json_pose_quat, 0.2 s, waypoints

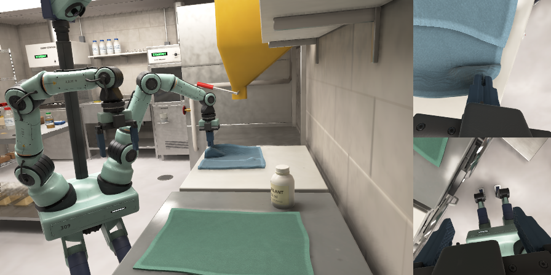R 293 49 1065, 0 0 -100, 0 -100 0, 94. L 14 588 928, -1 1 -100, -72 -69 0, 4. Camera 1209 -227 1294, -81 54 -22, 56 82 -7
{"right": {"position": [0.293, 0.049, 1.065], "rotation": [0.000, 1.000, 0.000, 0.000], "gripper": 0.094}, "left": {"position": [0.014, 0.588, 0.928], "rotation": [0.004, -0.919, 0.394, 0.009], "gripper": 0.004}}

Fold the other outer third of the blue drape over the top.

{"left": {"position": [0.033, 0.563, 0.932], "rotation": [0.044, -0.914, 0.391, 0.099], "gripper": 0.000}}
